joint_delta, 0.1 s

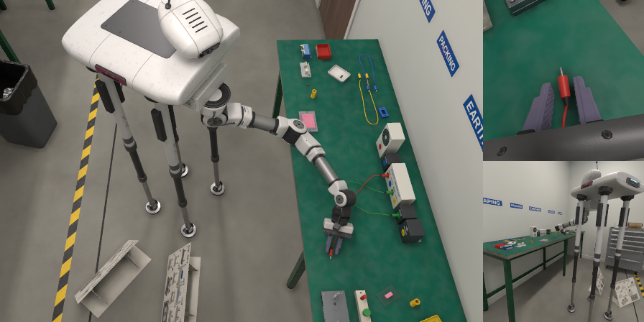R joints -36 68 80 73 85 58 45, 896 -161 818, 22 -66 -72, -95 -30 -1, 26. Torso joints 622. Base. Camera 799 -817 2375, -23 46 -86, 86 51 3

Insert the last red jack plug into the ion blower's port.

R503497501495501496502500 B500500500
